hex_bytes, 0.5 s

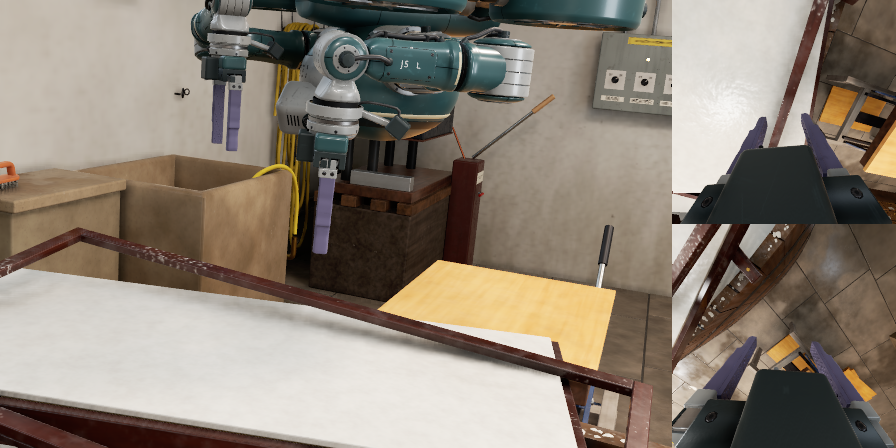R -174 169 1357, 0 100 0, -39 0 92, 80. L 0 240 1015, -3 100 7, -1 -7 100, 50. Camera 1349, 2 21 98, 100 -8 0

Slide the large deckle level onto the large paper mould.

8008008008008008000007967ED9DC749816BF3600
